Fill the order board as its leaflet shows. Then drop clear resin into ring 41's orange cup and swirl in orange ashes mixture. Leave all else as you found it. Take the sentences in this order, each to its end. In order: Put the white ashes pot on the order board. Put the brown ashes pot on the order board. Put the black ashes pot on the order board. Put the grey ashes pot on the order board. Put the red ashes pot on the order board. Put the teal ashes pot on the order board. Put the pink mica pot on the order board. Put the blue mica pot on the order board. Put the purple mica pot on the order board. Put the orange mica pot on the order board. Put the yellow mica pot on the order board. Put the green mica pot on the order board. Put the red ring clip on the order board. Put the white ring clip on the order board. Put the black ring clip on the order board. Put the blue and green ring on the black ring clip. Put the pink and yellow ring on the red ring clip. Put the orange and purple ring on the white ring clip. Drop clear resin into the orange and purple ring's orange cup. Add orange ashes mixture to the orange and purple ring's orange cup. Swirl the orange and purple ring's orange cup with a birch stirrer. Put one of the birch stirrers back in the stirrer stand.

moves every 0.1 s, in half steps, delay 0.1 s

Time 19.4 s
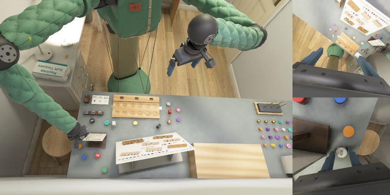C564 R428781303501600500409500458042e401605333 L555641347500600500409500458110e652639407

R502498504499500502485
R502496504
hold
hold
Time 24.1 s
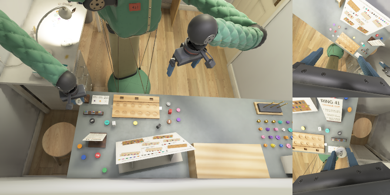C564 R434709334500600500405500468033e361563386 L555641347500600500409500458110e652639407

R475504512499510502500e460540510
R476506515499510502500e459544511
R477508516500512500500e459548511
R480510516500512500500e455558511
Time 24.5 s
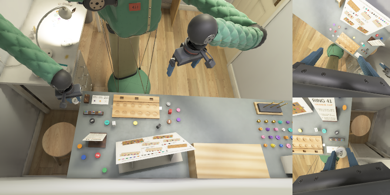C564 R428711336500600499403500476033e351570391 L555641347500600500409500458110e652639407

R485512516499510502500e453566510
R488516518499510502500e453574510
R492518519500510500500e453580510
R498520518500510500500e455586506
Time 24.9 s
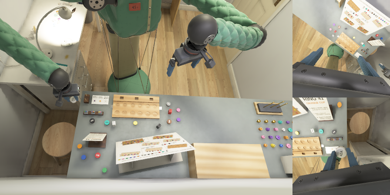C564 R425715340500600499401500485033e341582396 L555641347500600500409500458110e652639407

R502522518500508500500e459592504
R507520519500506500500e462596503
R511520517499506502500e467598500
R513520516499506502500e469598499
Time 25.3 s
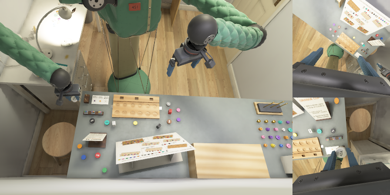C564 R426720342500600499401500490033e333598398 L555641347500600500409500458110e653639407

R518522517500504500500e476600496
R522520514500502500500e481598492
R524520514500502500500e485596490
R527518513500502500500e493592486
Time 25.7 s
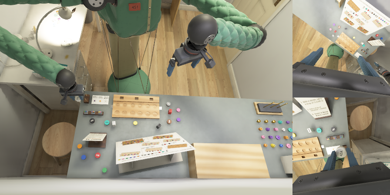C564 R429725345500600500400500493033e329615398 L555641347500600500409500458110e653639407

R532520514e494590484
R536518514e503590478
R540516512e505586474
R543516512e512582472
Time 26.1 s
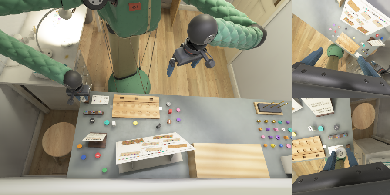C564 R436730348500600500400500494033e329631395 L555641347500600500409500458110e653639407

R543514512500498500500
R546514511500496500500
R548512510500496500500e523570462
R550510512500496500500e528560458
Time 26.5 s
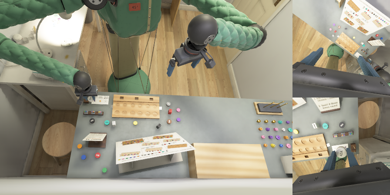C564 R446734350500600500400500492033e332645389 L555641347500600500409500458110e653639407

R558508510498494499500e538562451
R563508510499492502500e538564446
R557504509500494500500e539552452
R557502509500494500500e540542450
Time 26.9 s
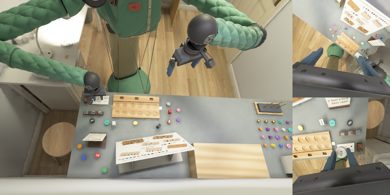C564 R459736351500600500401500487033e339656380 L555641347500600500409500458110e652639407

R555500510500492500500e543538449
R554496509500492500500e542532451
R552496508500492500500e542524451
R552494508500490500500e545522451
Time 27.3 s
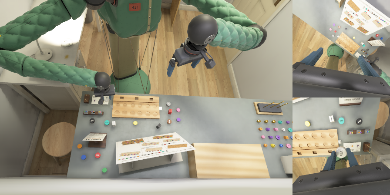C564 R469736353500600500402500482033e348662370 L555641347500600500409500458110e652639407

R552492508500490500500e544518452
R548492508500492500500e544514455
R548490508500492500500e544508455
R545490508500492500500e542506458
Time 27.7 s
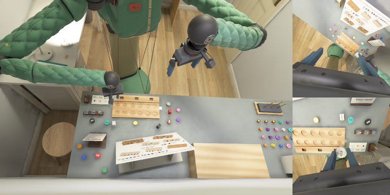C564 R480735354500600500403500475033e357664360 L555641347500600500409500458110e652639407

R543488507500490500500e544504459
R539488507500492500500e540498462
R536488507500492500500e539492463
R534486506500492500500e537492467
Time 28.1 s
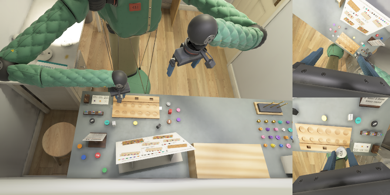C564 R489733355500600500405500469033e366664353 L555641347500600500409500458110e652639407

R533486505500492500500e534496470
R530488505500494500500e530494472
R526488505500494500500e528492476
R524488504500494500500e527492477
